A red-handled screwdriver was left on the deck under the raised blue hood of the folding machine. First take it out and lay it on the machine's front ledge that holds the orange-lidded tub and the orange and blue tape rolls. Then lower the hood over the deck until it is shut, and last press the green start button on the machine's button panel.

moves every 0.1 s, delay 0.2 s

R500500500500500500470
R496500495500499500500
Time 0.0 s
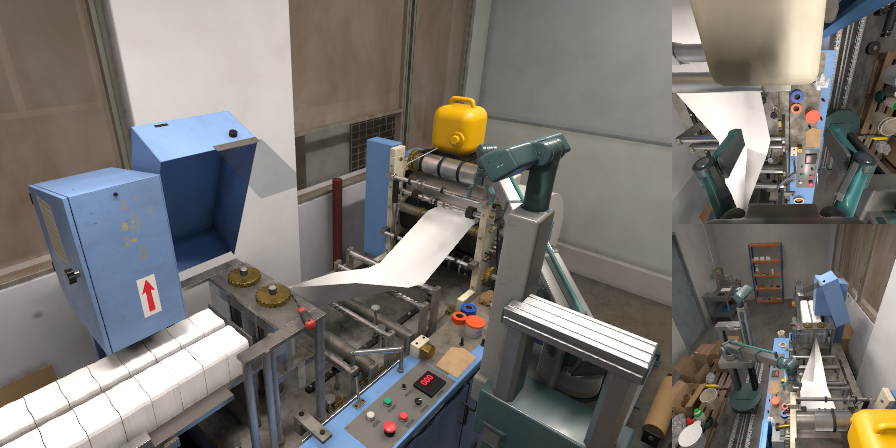C525 R660690706500600500572500431096e661641683

R489501488501498499500
R479501477502497499500
R469501468503496498500
R463501460503494498500
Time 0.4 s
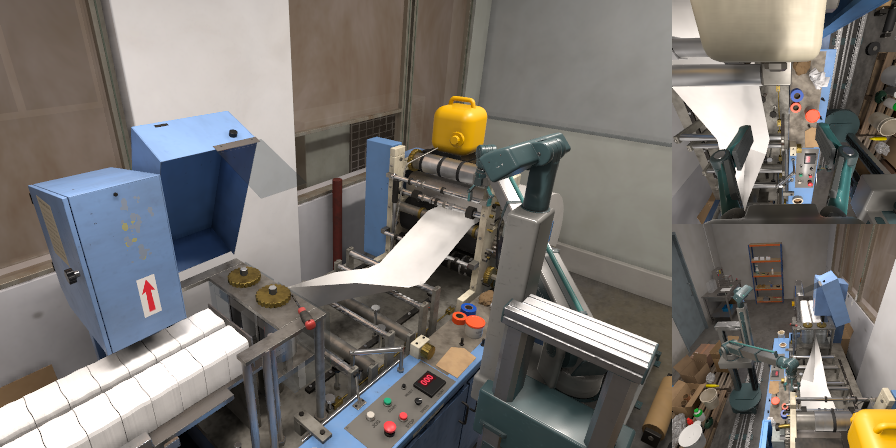C525 R657690703501600501574500432066e658642679

R458501455503493497500
R456501453503493497500
R454501452503493498500
R455502452503493498500
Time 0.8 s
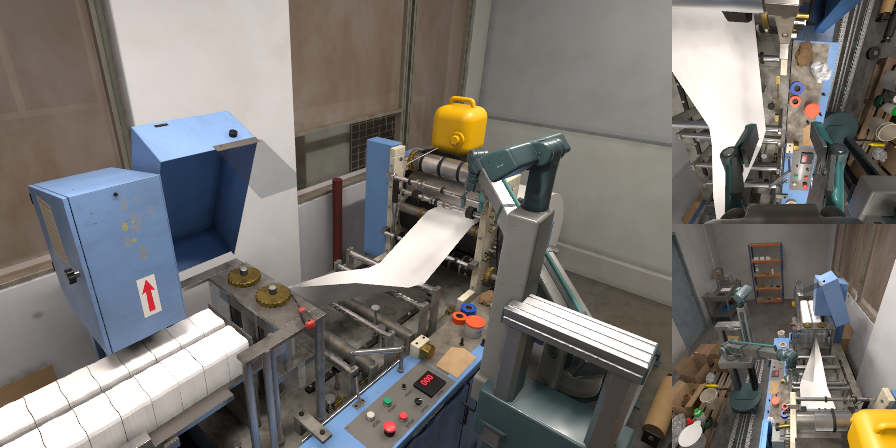C525 R643690688504600505579500438066e644643662

R455502452504493498500
R455502451504493497500
R455501451504493497500
R457502454503494498500
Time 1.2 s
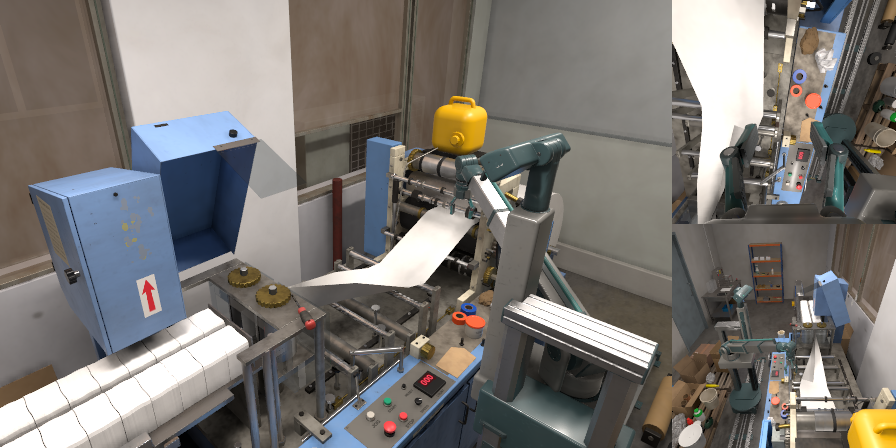C525 R627691671506599510584501445066e630644643

R461502459502494498500
R469502467502495498500
R477501475501496499500
R485500484
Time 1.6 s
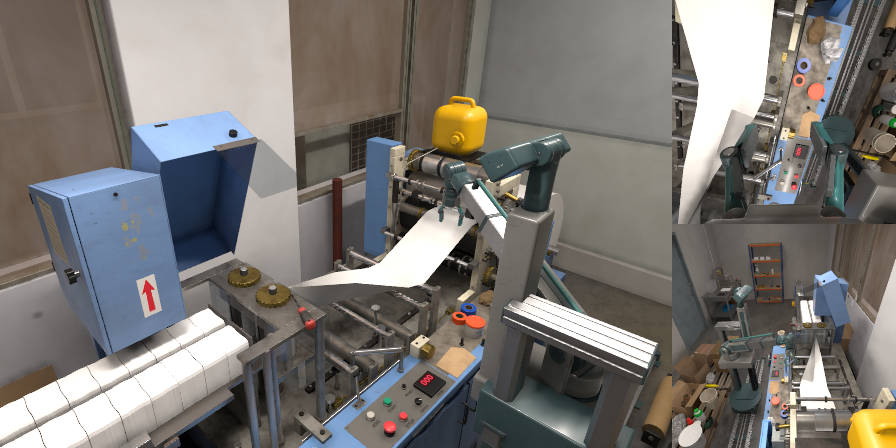C525 R613691657508599514587500451066e617646627

R493500492500499500500
hold
hold
hold
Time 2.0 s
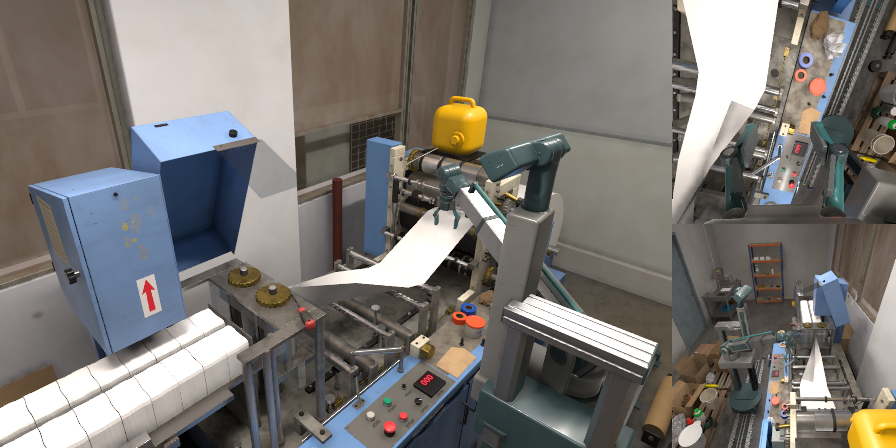C525 R610692652508598515588500453066e614646623

B500500501
B499500506
B497500515
B495500526
B493500536
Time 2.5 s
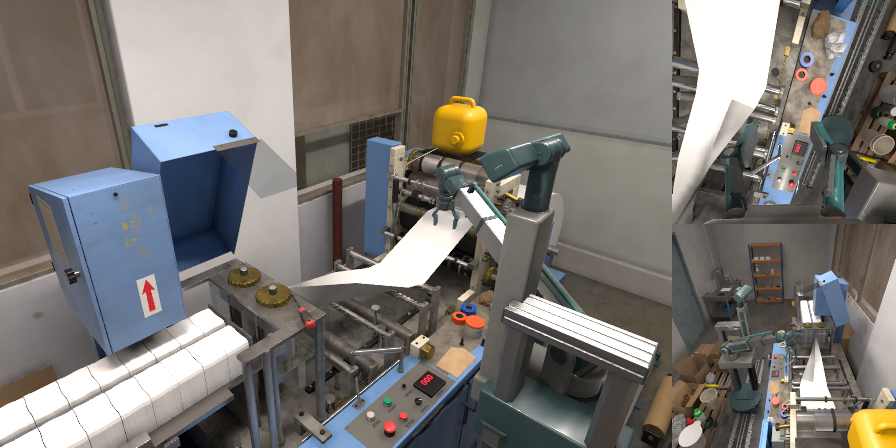C525 R606692651508599515589500455066e611646622

B491501546
B489501555
R499500500 B488501562
B486503568
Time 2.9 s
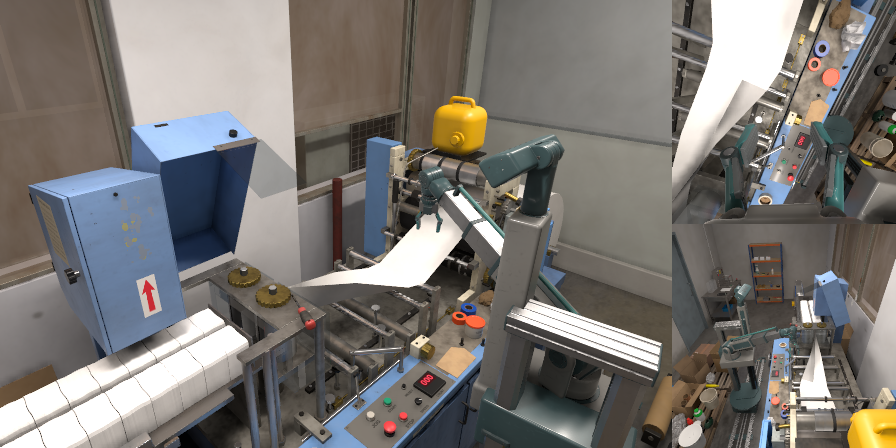C525 R582692640506599516594500467066e590646611

B485504574
B484504578
B484505581
B485507582
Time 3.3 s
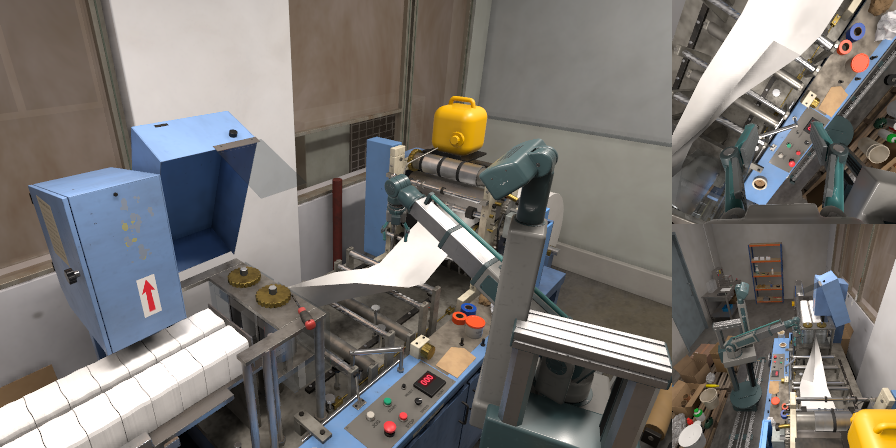C525 R544692615503598517599500488066e559646589

B485507581
B485507580
B487509577
B489509573
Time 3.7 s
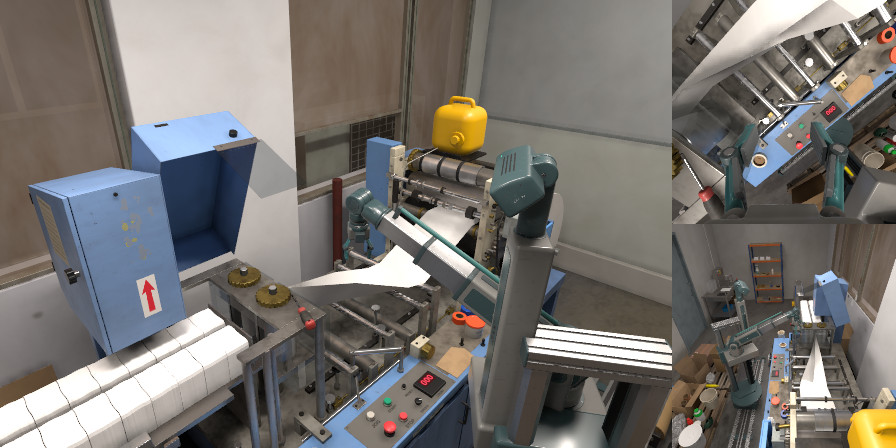C525 R509691580498598517599499512066e529646558

B489508567
B491508560
B493508552
B495506543
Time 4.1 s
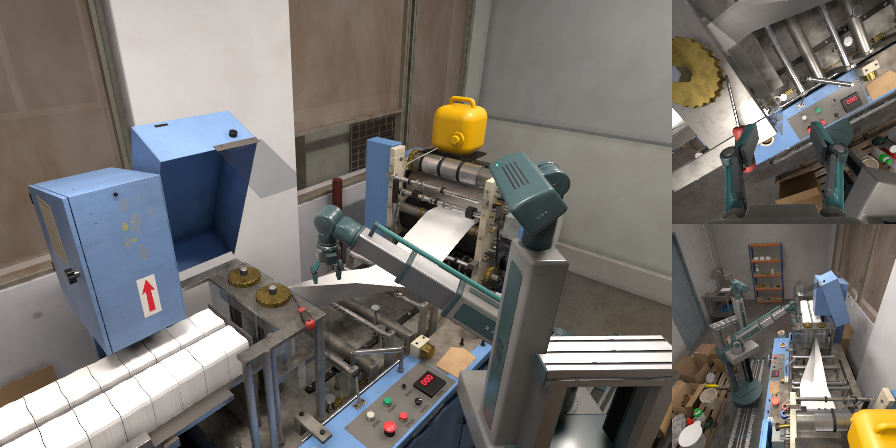C525 R486691545495598517595500532066e510646528

B496505534
B497503524
B498502513
hold
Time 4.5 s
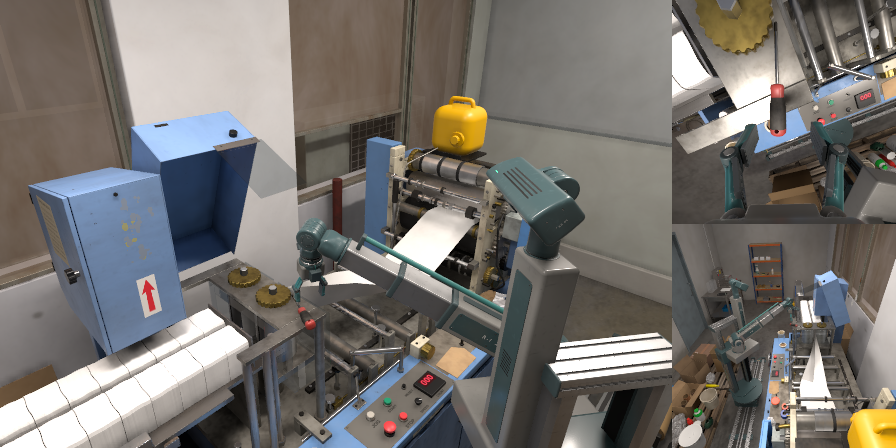C525 R476691526493598516591500541066e502646511

hold
hold
hold
hold
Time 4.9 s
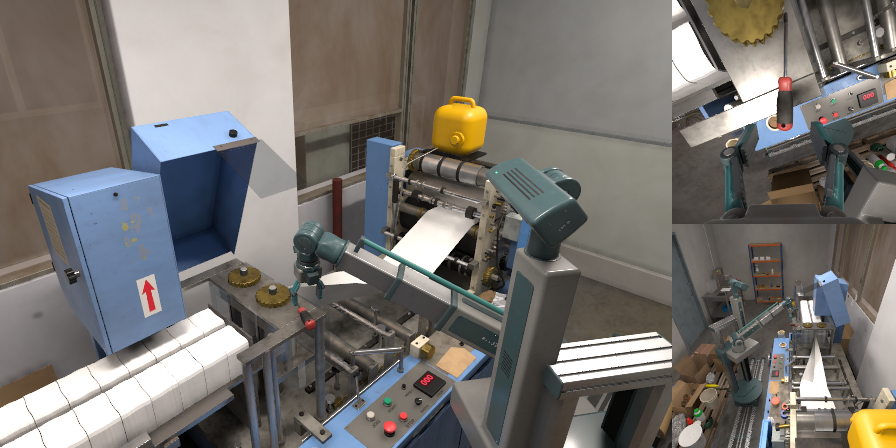C525 R475691525493598516591500542066e501646510

R499509503498501499500
R498519505497502499500
R497531509495503498500
R497538510494503498500
R498538509495502498500
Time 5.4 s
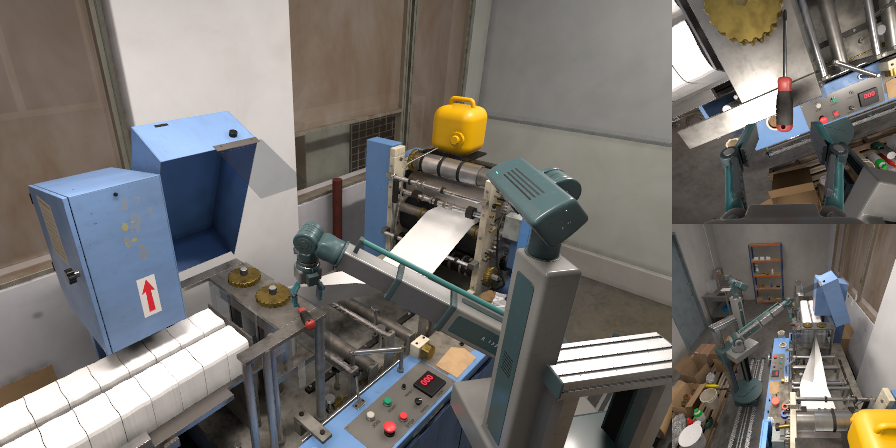C525 R475695526494599514591500541066e500650513

R498534507
R498527504498501499500
R499522502
R500513501
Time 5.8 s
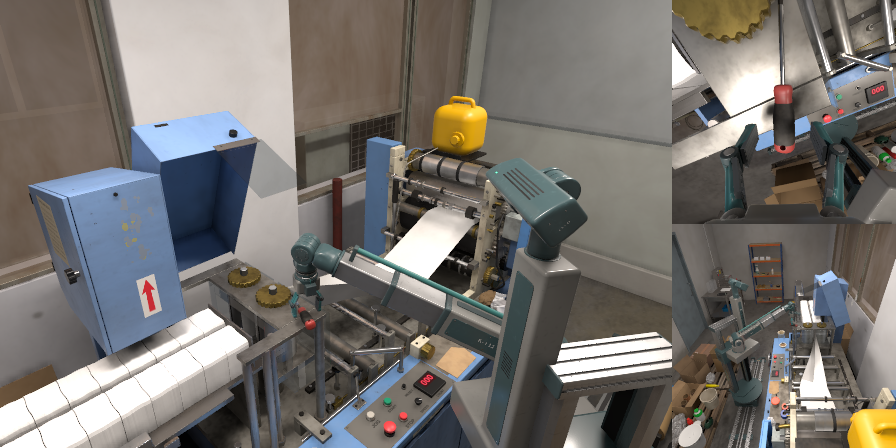C525 R474708529496600509592500539066e498660518

hold
hold
R500500500500500500460
R500500500500500500460
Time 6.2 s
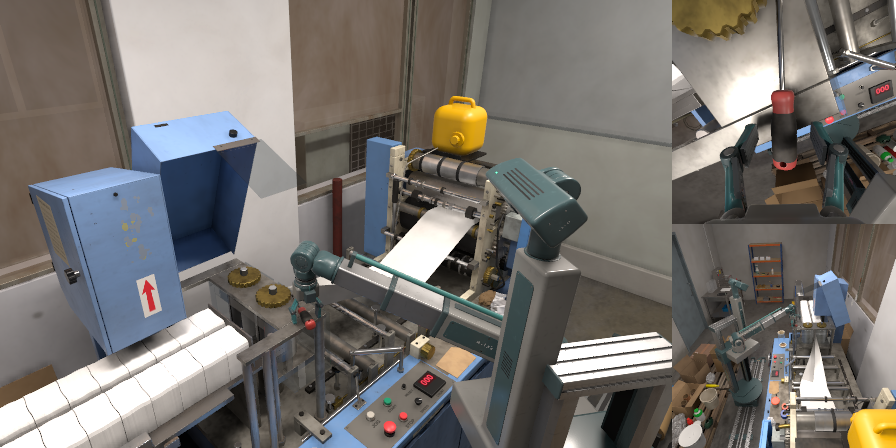C525 R474712529497600508592500538066e498663518

R500500500500500500460
R500500500500500500460
R500500500500500500468
hold
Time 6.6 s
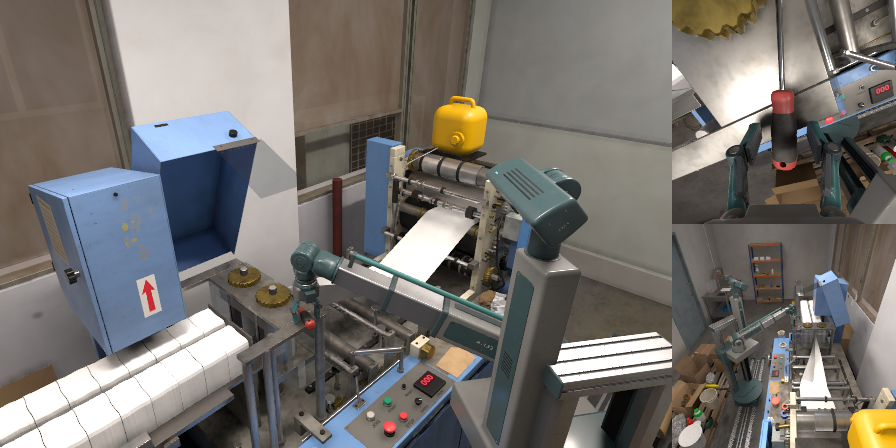C525 R474712529497600508592500538046e498663518

hold
hold
hold
hold
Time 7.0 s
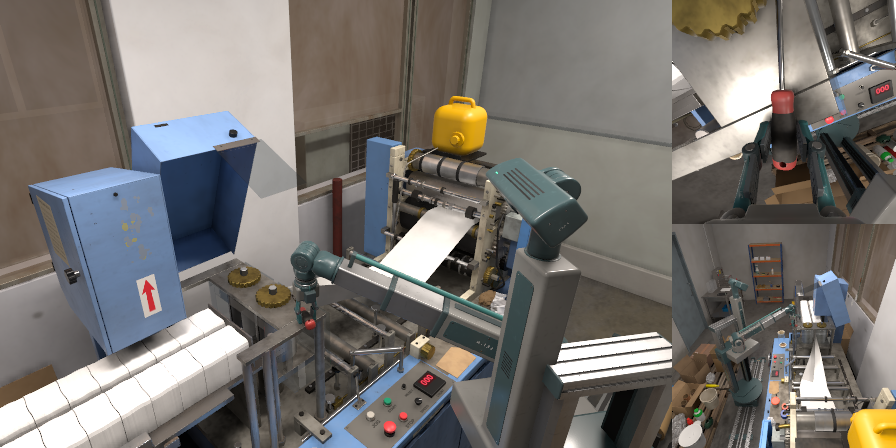C525 R474712529497600508593500538032e498663518

R501490500
R504480500
R515472504501504501500
R529472510502508501500
R544482517503513501500
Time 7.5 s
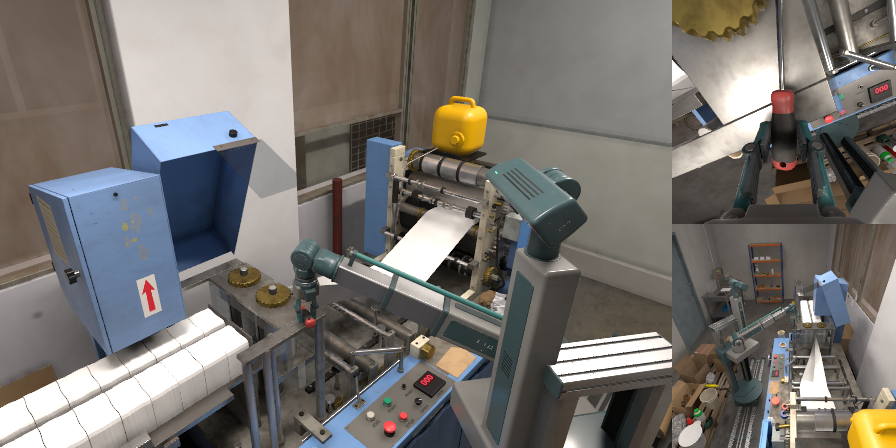C525 R474708529497600508593500538032e499659518

R554495523503516500500
R559505526503518500500
R561509527504519500500
R560511528504518500500
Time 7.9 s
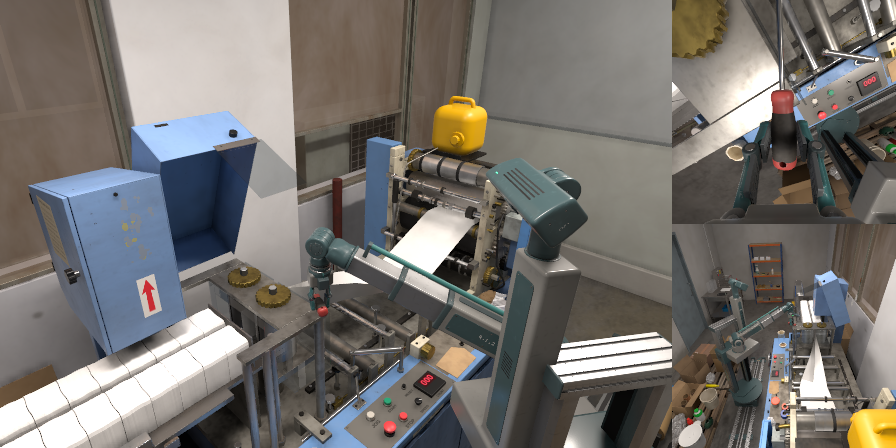C525 R490703535497599511597500523032e515656522

R560513528503518500500
R558516529502517500500
R557519530501516500500
R555523531501515500500
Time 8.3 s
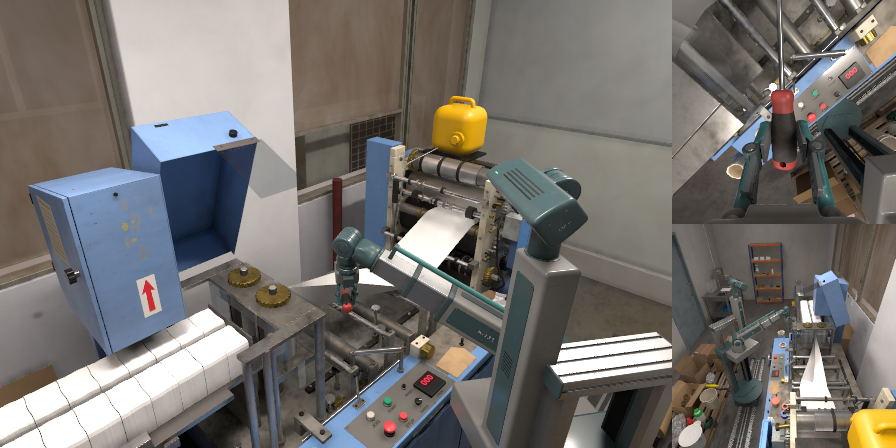C525 R511707545500599515600500501032e534661528

R553526531501514500500
R551529532500514500500
R550531531499513500500
R548533532499513500500
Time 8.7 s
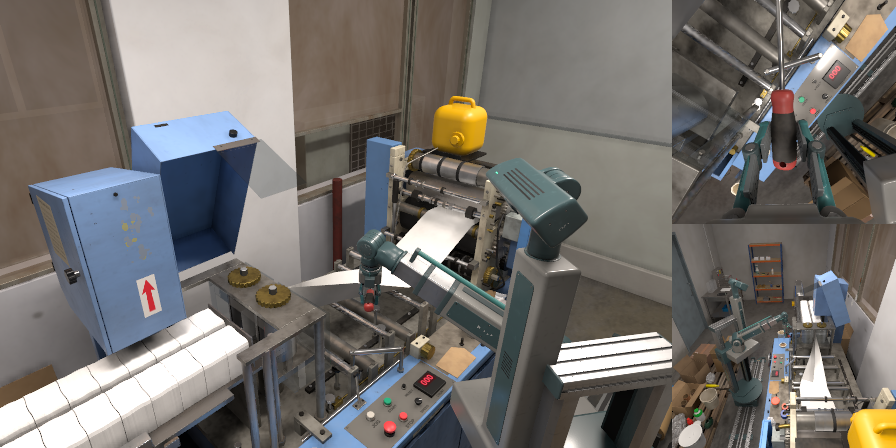C525 R530716556502599515599501483032e550669536

R548534532499512500500
R548534532499512500500
R548533532499512500500
R548533532499512500500
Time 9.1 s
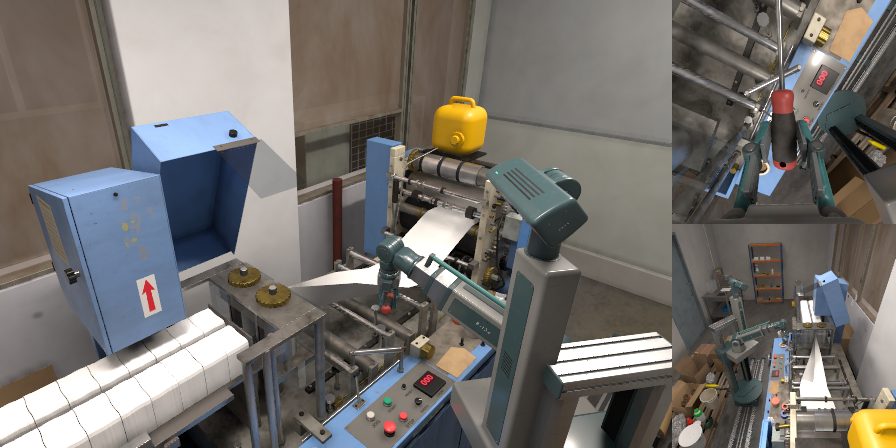C525 R547727567504599513595501468032e564679545

R547534532499512500500
R547535532499511500500
R546535532499511500500
R544536532500510500500
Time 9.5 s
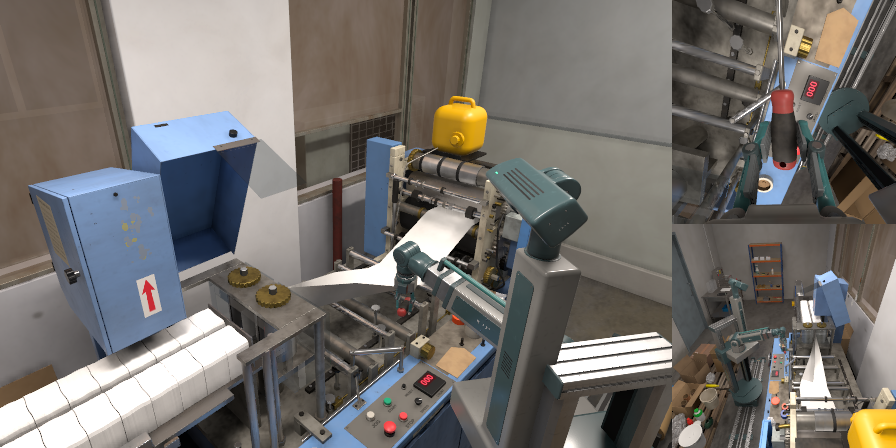C525 R563739578505599510589500454032e578689555

R543538532500510500500
R541540533500509500500
R540541534499509500500
R538542534500508500500
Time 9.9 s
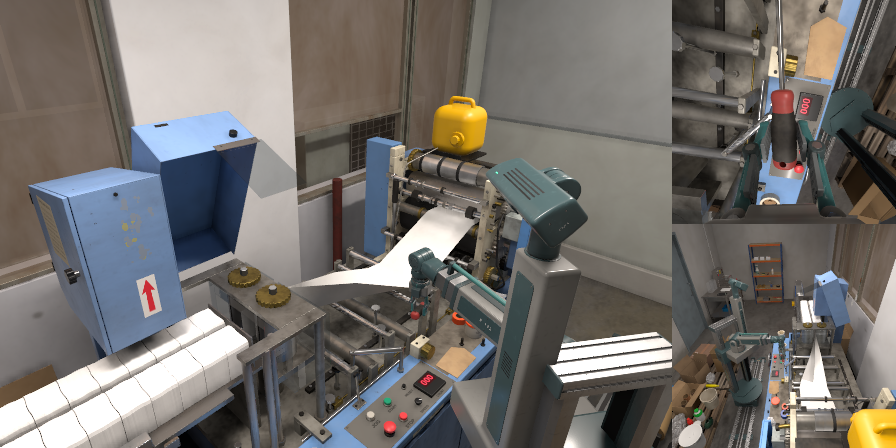C525 R579752590505600508583500444032e590700565

R537543534500507500500
R535545534500506500500
R533546535500506500500
R531547535500505500500
